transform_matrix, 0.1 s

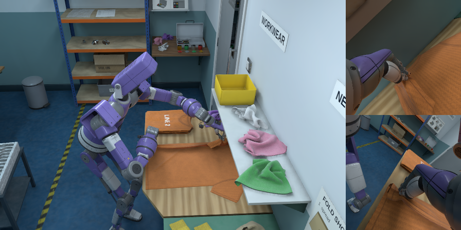R 199 123 839, -4 8 -100, -42 90 9, 0, tips 14 41 124, 21 48 125, 3 47 125, -13 47 122. L 645 278 906, 23 10 -97, -96 -15 -24, 0, tips 15 -40 125, 22 -52 126, 4 -45 124, -13 -47 122. Base. Camera 932 -1293 2141, -31 77 -56, 92 38 1
right matrix: -0.906 -0.422 -0.036 0.199 -0.424 0.902 0.079 0.123 -0.001 0.087 -0.996 0.839; gripper: 0.000; thumb: 0.014 0.041 0.124; index: 0.021 0.048 0.125; middle: 0.003 0.047 0.125; ring: -0.013 0.047 0.122
left matrix: 0.166 -0.959 0.228 0.645 -0.984 -0.147 0.098 0.278 -0.061 -0.241 -0.969 0.906; gripper: 0.000; thumb: 0.015 -0.040 0.125; index: 0.022 -0.052 0.126; middle: 0.004 -0.045 0.124; ring: -0.013 -0.047 0.122
base: 0.000 0.000 0.000

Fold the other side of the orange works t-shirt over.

right matrix: -0.906 -0.420 -0.057 0.202 -0.424 0.898 0.118 0.116 0.002 0.131 -0.991 0.834; thumb: 0.021 0.080 0.100; index: 0.018 0.023 0.111; middle: 0.006 0.035 0.118; ring: -0.013 0.048 0.122
left matrix: 0.087 -0.973 0.212 0.658 -0.993 -0.067 0.100 0.250 -0.084 -0.219 -0.972 0.891; thumb: 0.021 -0.081 0.100; index: 0.018 -0.024 0.111; middle: 0.005 -0.035 0.118
